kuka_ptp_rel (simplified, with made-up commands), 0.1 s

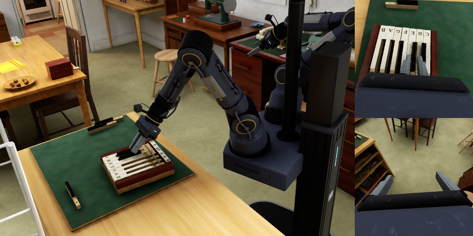R joints 13 -44 -14 137 13 37 119, 297 -308 247, 80 14 -59, 23 -97 9, 110. L joints 42 14 26 128 78 -52 125, 380 455 81, 28 63 -72, 91 -41 -1, 16. Torso joints 461. Base. Camera -545 1221 844, 59 -65 -48, -77 -63 -9

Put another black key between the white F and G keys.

L: PTP_REL {A1 -0.71, A2 -0.02, A3 0.35, A4 -1.26, A5 1.77, A6 -0.59, A7 -1.65}
L: GRIP(24.8)
